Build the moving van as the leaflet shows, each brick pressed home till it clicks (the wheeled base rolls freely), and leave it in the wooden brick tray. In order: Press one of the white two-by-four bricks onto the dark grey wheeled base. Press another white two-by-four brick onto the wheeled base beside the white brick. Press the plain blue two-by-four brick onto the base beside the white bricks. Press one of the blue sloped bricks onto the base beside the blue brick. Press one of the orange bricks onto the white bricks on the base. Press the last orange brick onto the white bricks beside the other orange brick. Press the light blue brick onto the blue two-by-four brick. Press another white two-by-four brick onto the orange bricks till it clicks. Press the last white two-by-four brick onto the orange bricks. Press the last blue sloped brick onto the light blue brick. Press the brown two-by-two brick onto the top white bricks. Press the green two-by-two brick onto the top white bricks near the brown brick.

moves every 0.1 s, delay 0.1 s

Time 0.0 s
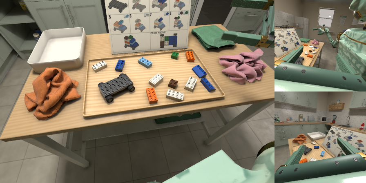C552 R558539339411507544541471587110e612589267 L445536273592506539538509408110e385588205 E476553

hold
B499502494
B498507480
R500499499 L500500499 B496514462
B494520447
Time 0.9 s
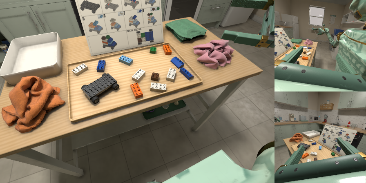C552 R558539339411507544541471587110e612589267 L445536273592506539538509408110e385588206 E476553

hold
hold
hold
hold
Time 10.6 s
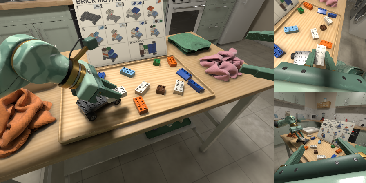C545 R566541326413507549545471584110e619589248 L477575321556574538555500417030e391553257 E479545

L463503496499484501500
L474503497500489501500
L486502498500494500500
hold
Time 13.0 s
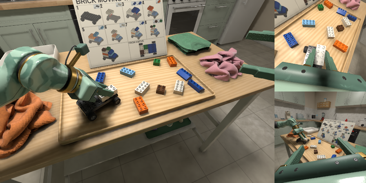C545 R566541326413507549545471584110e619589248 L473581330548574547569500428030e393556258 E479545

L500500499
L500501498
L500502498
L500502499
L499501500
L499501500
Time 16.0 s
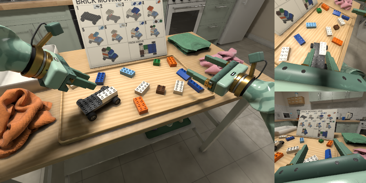C545 R547570351445507583581480556086e597607250 L457565324552576539560500420037e382546248 E479545

R444507495487491499500 L443487480499510502500
R454500488481487491500 L443491480499510502500
R463497485478485486500 L442495480499510502500
R466497484477485484500 L442498480499509502500
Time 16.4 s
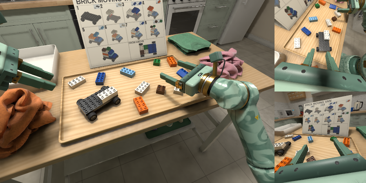C545 R525573349435524572572489569086e597603269 L434560315556577531548500412037e374542235 E479545

R467499485477487482500 L446501481498508502500
R469502486478488480500 L453502483499508502500
R473505490481491480500 L465503487499506501500
R477507494483494482500 L476502491499504501500
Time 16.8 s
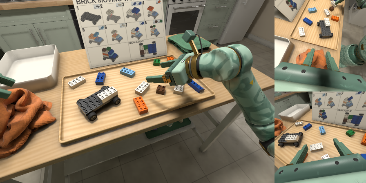C545 R511573343435560547556496583086e597583297 L413560308558578524537500407037e370540226 E479545

R483508498487497486500 L487501495
R489507499491499490500e487479521 L495501498500501501500
R495504500e495486511
hold
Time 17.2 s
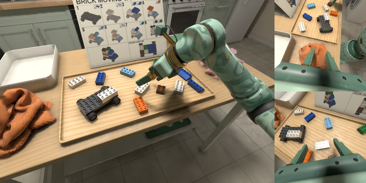C545 R504576343446577533553500585086e591574307 L408561306558579522535500406037e370540225 E479545

R500500499500500500500 L501499500
hold
hold
hold
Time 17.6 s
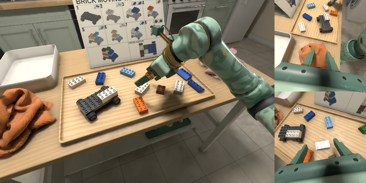C545 R504576343446578533553500585086e591574307 L408560306558579522535500406037e370540225 E479545

R499506501500501500486e502499499
R497513503e504499498
R496520504500502500500
R495523504500502500500
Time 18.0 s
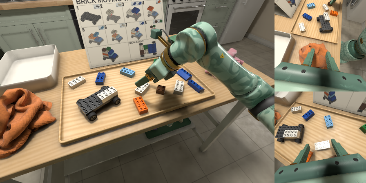C545 R503581344447578534554500584072e592574306 L408561306558579522535500406037e370540225 E479545

R497523503500502500500
R499519501
R500514499
R500509499
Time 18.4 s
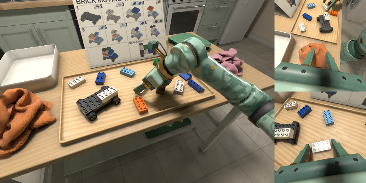C545 R502589345448578535556500583072e592579303 L408561306558579522535500406037e370540225 E479545

hold
hold
hold
R500499499500500500476
hold
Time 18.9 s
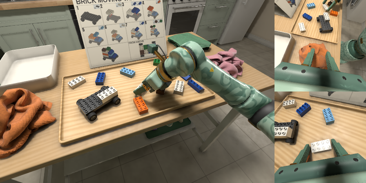C545 R502590345448578535556500583072e592579303 L408561306558579522535500406037e370540225 E479545

R500500499
hold
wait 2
R500489499
R498478498500501500500
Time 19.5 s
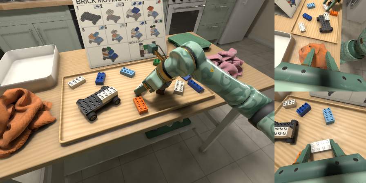C545 R502590344448578535556500583063e592579303 L408561306558579522535500406037e370540225 E479545

R491466493500504500500e492476519
R482461486500507500500e487464526
R469463477500508500500e476455530
R459469469500509500500e464452531
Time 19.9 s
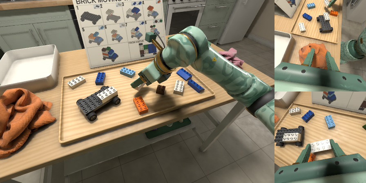C545 R497576340450578538561500579063e586565313 L409560306558579522535500406037e370540225 E479545

R457481467500509500500e458456526
R461491470500508500500e459463519
R470498476500505501500e467472511
R479501483500503501500e477481506
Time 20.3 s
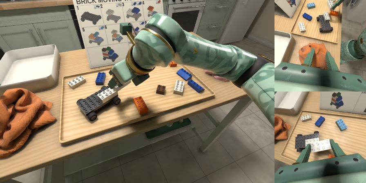C545 R480570328456578545570499571063e569549322 L409561306558579522535500406037e370540225 E479545

R489502491e488490503
R497500497499501500500e495497501
hold
R501499499500500500500
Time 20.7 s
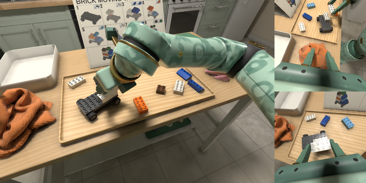C545 R476570325456578545572500569063e566547322 L409560306558579522535500406037e370540225 E479545

R500500499
hold
hold
hold
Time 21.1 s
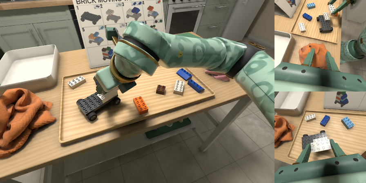C545 R476571325456578545572500570063e566547322 L408561306558579522535500406037e370540225 E479545

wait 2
R495502505e497496500
R488505511e494493501
R482508517e489491501
R479510520500501500500e488490502
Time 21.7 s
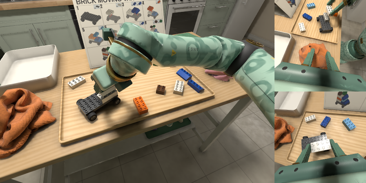C545 R471573329457578545572500569063e564545323 L408561306558579522535500406037e370540225 E479545

R481509519e488491501
R485508514e490497501
R492509507
R498513502
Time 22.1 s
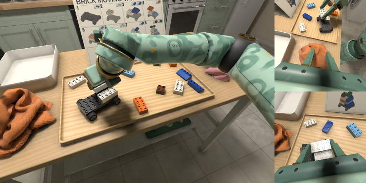C545 R465577335457578545573500569063e560543323 L409561306558579522535500406037e370540225 E479545

R501511499
R502507498
hold
hold
